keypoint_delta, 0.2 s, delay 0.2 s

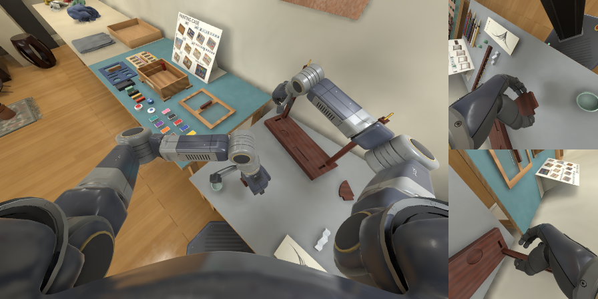R 275 466 542, 51 83 22, -61 17 77, 32, tips 15 23 124, 24 70 125, 7 71 125, -10 40 66, -21 39 59. L 93 540 209, -1 89 46, -57 -39 73, 56, tips 15 -10 124, 24 -81 125, 6 -81 125, -10 -43 56, -22 -42 51. Base. Head 0 57. Camera 674, 0 84 54, 100 0 0

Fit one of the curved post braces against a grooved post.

R457482485487503429488524435t500500500i500501500m500500500r500500500l500500500 L510490518480484502485479551t501488499i499506499m500506499r500500500l501501501 B500500500 E500499
